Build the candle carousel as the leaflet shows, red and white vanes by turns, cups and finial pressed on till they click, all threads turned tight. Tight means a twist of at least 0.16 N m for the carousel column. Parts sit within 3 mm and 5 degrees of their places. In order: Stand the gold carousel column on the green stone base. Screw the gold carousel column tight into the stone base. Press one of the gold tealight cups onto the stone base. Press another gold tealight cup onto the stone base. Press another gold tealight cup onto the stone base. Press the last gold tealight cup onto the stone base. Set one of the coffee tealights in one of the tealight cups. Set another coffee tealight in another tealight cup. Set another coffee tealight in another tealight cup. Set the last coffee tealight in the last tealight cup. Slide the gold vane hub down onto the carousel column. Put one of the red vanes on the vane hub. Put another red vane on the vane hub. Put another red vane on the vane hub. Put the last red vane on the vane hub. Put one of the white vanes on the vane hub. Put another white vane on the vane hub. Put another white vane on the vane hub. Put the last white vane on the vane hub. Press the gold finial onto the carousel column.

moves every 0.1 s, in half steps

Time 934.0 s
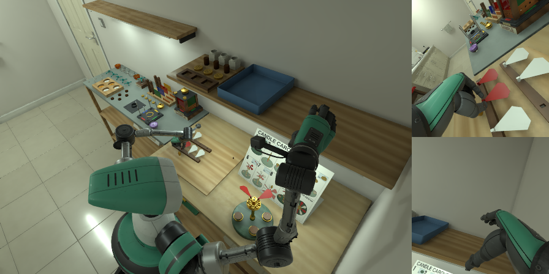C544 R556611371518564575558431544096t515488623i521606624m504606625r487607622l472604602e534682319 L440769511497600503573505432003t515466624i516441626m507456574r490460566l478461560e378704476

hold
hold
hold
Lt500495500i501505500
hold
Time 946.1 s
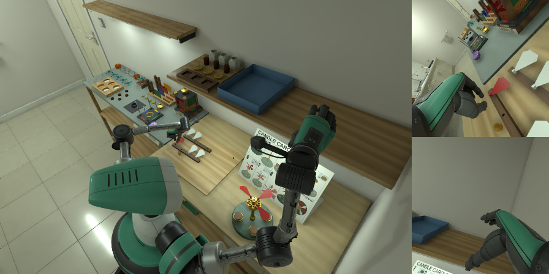C544 R556611371518563575558431544096t515488623i521606624m504606625r487607622l472604602e534682320 L431760518482598490567505426002t515465624i516441626m507456574r490459566l479461560e376703475

L481522527498484501500
L495522510
L500514500
hold
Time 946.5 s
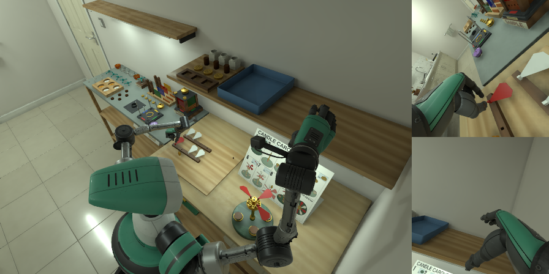C544 R556611371518564575558431544096t515488623i521606624m504606625r487607622l472604602e534682320 L428764522482598488572505430002t515465624i516441626m507456574r490459566l479461560e378704475

hold
hold
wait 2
L500514500500498500500
L500526500
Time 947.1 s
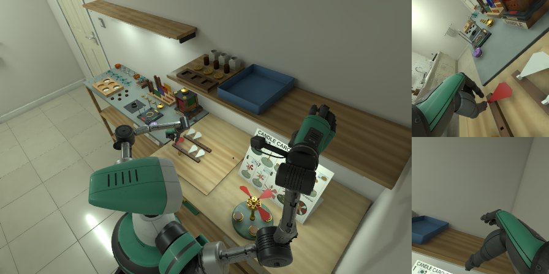C544 R556611371518563575558431544096t515488623i521606624m504606625r487607622l472604602e534682320 L428765522483598489572505431002t515465624i516441626m507456574r490459566l479461560e378705476

L500528500501498502500
L500522500
L500514500
hold
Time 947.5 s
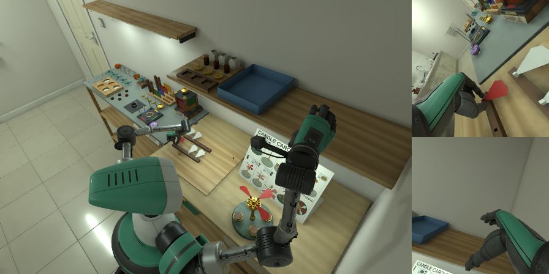C544 R556611371518564575558431544096t515488623i521606624m504606625r487607622l472604602e534682320 L428770522482598489573506431002t515465624i516441626m507456574r490459566l479461560e379706476

hold
hold
Lt500496500i501505500
hold
Li501506500
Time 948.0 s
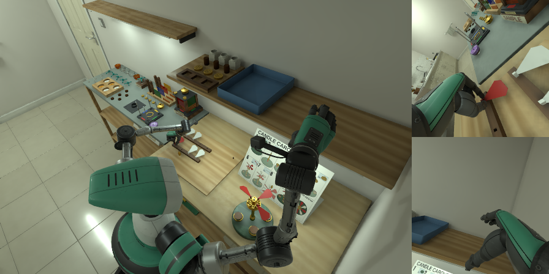C544 R556611371518563575558431544096t515488623i521606624m504606625r487607622l472604602e534682320 L429770522482598489573506431000t515463624i516444626m507456574r490459566l479461560e379706476

Lt499496500i500505499
Lt500499500i500504499
Lt500497499i500505498m500500498r500500498l500500498
Lt501494498i501505498m500500497r500500497
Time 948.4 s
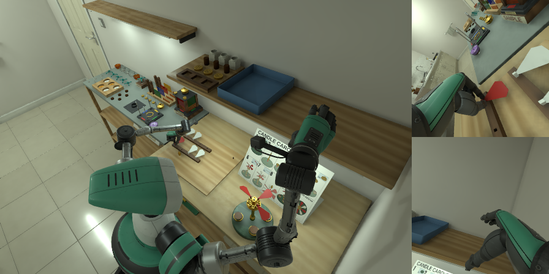C544 R556611371518563575558431544096t515488623i521606624m504606625r487607622l472604602e534682320 L428770522482598489573506431000t515463625i516446626m507456573r490459565l479461559e379706476

Lm500500497l500500497
Lm500500497r500500497
hold
Lt500495499i501505499m500500498l500499498
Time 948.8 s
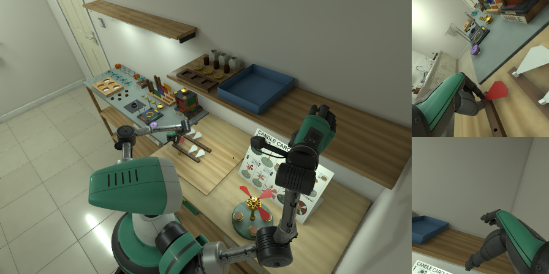C544 R556611371518563575558431544096t515488623i521606624m504606625r487607622l472604602e534682320 L428770522482598489573506431000t515462624i516446626m507456569r490459561l479461556e379706476

hold
hold
hold
hold
L500482500e500488500
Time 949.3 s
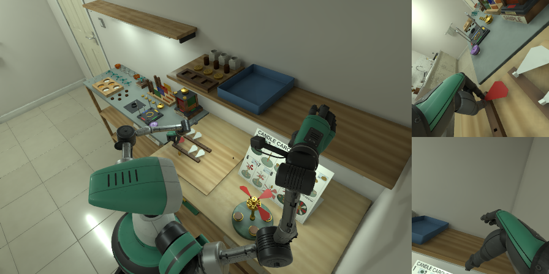C544 R556611371518563575558431544096t515488623i521606624m504606625r487607622l472604602e534682320 L428770522482598489573506431000t515461625i517446626m507456569r490459561l478460555e379706476

L502464499500502500500
L505454493500512500500
L514454482500526500500
L532452461502544499500
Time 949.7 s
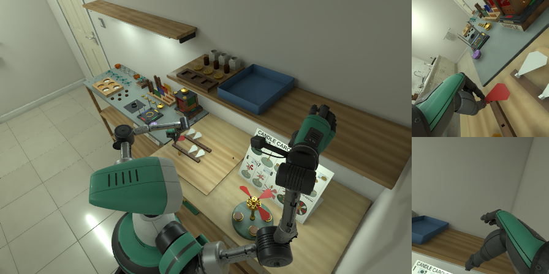C544 R556611371518564575558431544096t515488623i521606624m504606625r487607622l472604602e534682320 L430761520481598491566506425000t515461625i517446626m507456569r490459561l478460555e376703475

L549450438502560499500
L562452422500566497500
L568456414499566498500e492482494
L570462409499566498500
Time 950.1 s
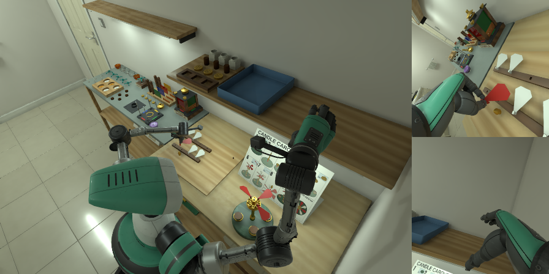C544 R556611371518564575558431544096t515488623i521606624m504606625r487607622l472604602e534682320 L442751505480598501525506403000t515461625i517446626m507456569r490459561l478460555e372702473

L571464405499566498500
L570466404499566498500t502495498i501506498r500499499
L569466402499566498500t502494498i501507498m500500499e516478500
L569468402497566497500l500500499e517474498
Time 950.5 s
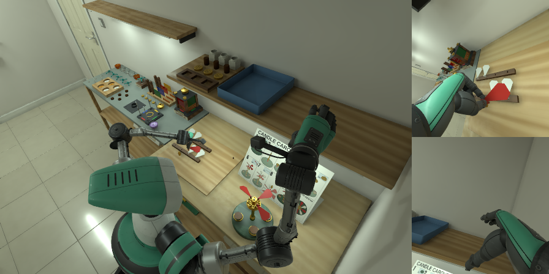C544 R556611371518564575558431544096t515488623i521606624m504606625r487607622l472604602e534682319 L457744485483598510477506403000t516461624i517446626m507456568r490459560l478460555e375698473

L567468401497566497500t501494498m500500498r500500499e518476500
L566470402497566497500e523476499
L566470402497566497500e526474499
L564470403496566498500e528474499
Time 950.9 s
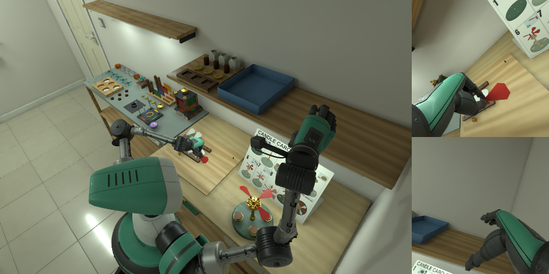C544 R556611371518564575558431544096t515488623i521606624m504606625r487607622l472604602e534682320 L471738464491598516434506425000t516462624i517447626m507456566r490459560l478460554e380692473

L564470403496568498500e534478499
L564472403496568498500e537480500
L563474405496566498500e541480498
L563474405496566498500e548482497
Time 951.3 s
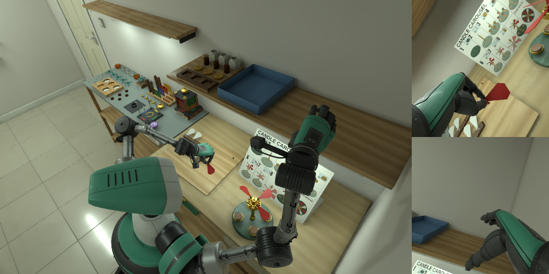C544 R556611371518563575558431544096t515488623i521606624m504606625r487607622l472604602e534682320 L485732444499599517406505466000t516462624i517447626m507456566r490459559l478460554e389687472

L566472405496566498500e554484498
L567474404494566500500e565488496
L569474402494566500500e574492493
L570476404496568498500e584500490
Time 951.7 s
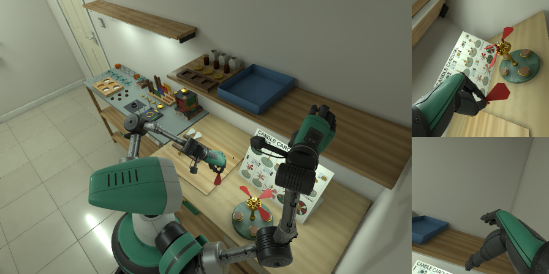C544 R556611371518564575558431544096t515488623i521606624m504606625r487607622l472604602e534682320 L498726423506599514401504514000t516462624i517447626m507456566r490459559l478460554e403683471

L573478404496568498500e593506485
L577480403496566501500e606512476
L579484402496566501500e614520466
L580490403496566501500e617534458
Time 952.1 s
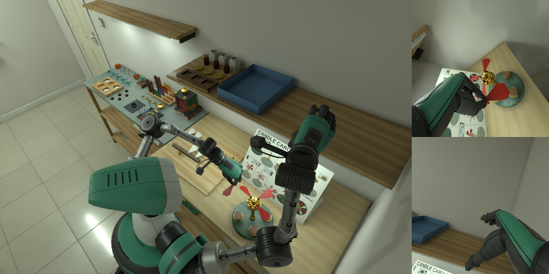C544 R556611371518564575558431544096t515488623i521606624m504606625r487607622l472604602e534682320 L514722402510599508420503560000t516462624i517447626m507456566r490459559l478460554e425685466

L576498411496562501500e612540449
L562510432496554501500e591542452
L543520455497542500500
L521526476497524500500
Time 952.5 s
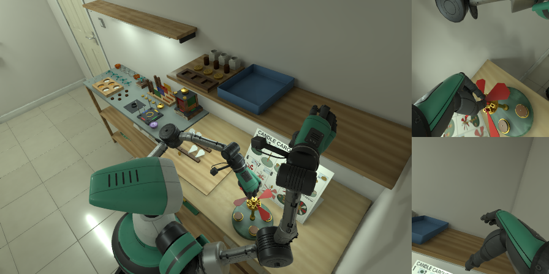C544 R557611371518564575558432544096t515488623i521606624m504606625r487607622l472604602e534682320 L527724387511599502449504586000t516462624i517447626m507456566r490459559l478460554e444693456

L506526492499510498500
L500516500499502498500t501495499i500505498
Lm500500501
hold
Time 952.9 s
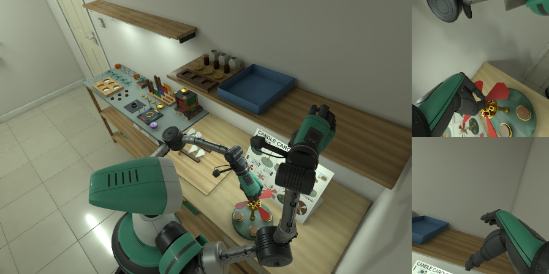C544 R556611371518564575558431544096t515488623i521606624m504606625r487607622l472604602e534682320 L528727386512599501453505588000t516462625i516447626m507456567r490459559l478460554e446696455

L500500500r500500501
Lm500500501l501500501
hold
hold
hold
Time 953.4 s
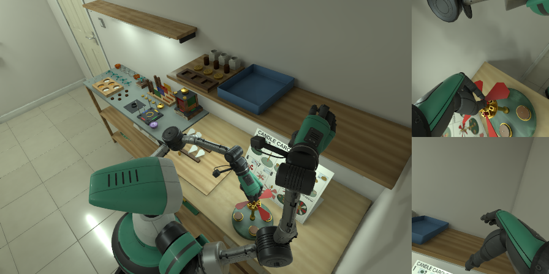C544 R556611371518563575558431544096t515488623i521606624m504606625r487607622l472604602e534682320 L528728386512599501453505588000t516462625i516446626m507456568r490459561l479460555e446696455

L497502500489496502500
L494506500479492503500
L496506501483494502500
L498506501
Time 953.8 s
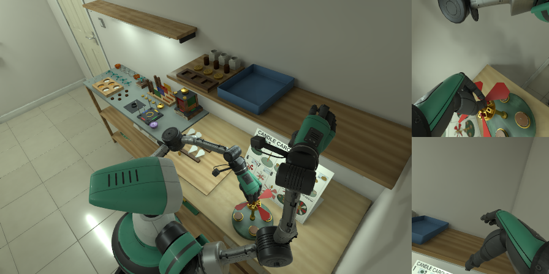C544 R556611371518564575558431544096t515488623i521606624m504606625r487607622l472604602e534682320 L527729385511599491450513585000t516462625i516446626m507456568r490459561l479460555e444699458

L500506500
L499506498
L499506498
L500506500
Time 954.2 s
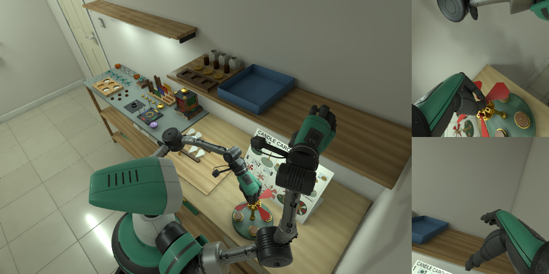C544 R556611371518563575558431544096t515488623i521606624m504606625r487607622l472604602e534682320 L527730385511599491450513585000t516462625i516446626m507456568r490459561l479460555e444700459

hold
hold
hold
hold
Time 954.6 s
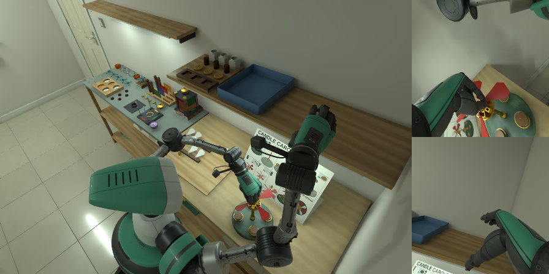C544 R556611371518563575558431544096t515488623i521606624m504606625r487607622l472604602e534682320 L527731385511599491450513585000t516462625i516446626m507456568r490459561l479460555e444701459

hold
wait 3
L497504497503500497500
L497508497506498495500
L497508497506498495500
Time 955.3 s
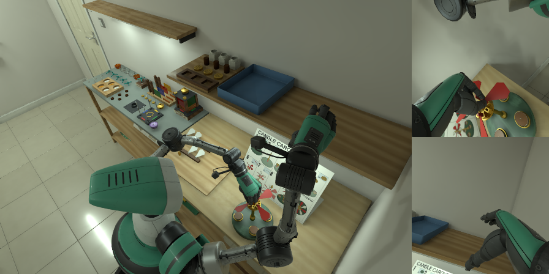C544 R556611371518564575558431544096t515488623i521606624m504606625r487607622l472604602e534682320 L527731385512599493450513585000t516462625i516446626m507456568r490459561l479460555e444700459

L499504498505498496500
hold
L498500501
hold
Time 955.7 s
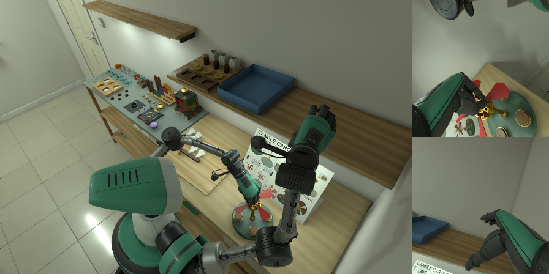C544 R556611371518563575558431544096t515488623i521606624m504606625r487607622l472604602e534682320 L527732385514599495449512585000t516462625i516446626m507456568r490459561l479460555e443699459

hold
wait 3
L499500498500502500500t500497499i500502499
L499500498502502499500t500501500i500501500
Li500499500
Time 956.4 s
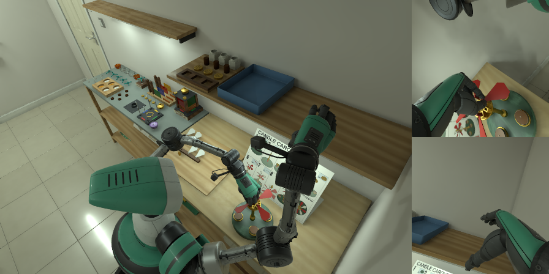C544 R556611371518563575558431544096t515488623i521606624m504606625r487607622l472604602e534682320 L527732385515599495450512586000t515462625i516446626m507456568r490459561l479460555e443700459

L499498498t500502500i500499500
Lt500502500i500498500
L496496498t500503500i499497500
L495492497i499495500m500500501r500500501l500500501e499490498
